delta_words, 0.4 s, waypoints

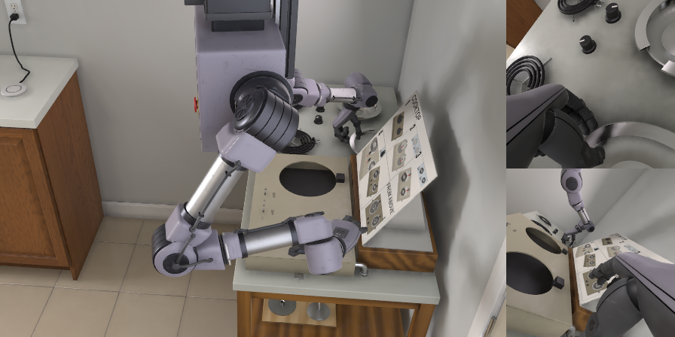R 229 1057 1049, 23 90 36, 34 -42 84, 96, tips 15 -12 123, 26 105 124, 5 106 125, -16 106 122, -40 102 103. L 370 1191 1734, 44 88 -21, 79 -48 -37, 26, tips 15 -26 124, 22 -67 125, 5 -67 125, -11 -40 66, -27 -38 59. Base. Camera 1219, 1 61 79, 100 -1 0

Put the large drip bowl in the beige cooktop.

R right 0t500500500i500500500m500500500r500500500l500500500 L right 4 down 4 near 1 tipaway 0 close 12t500494500i500507500m500508500r500500500l500500500 B500500500
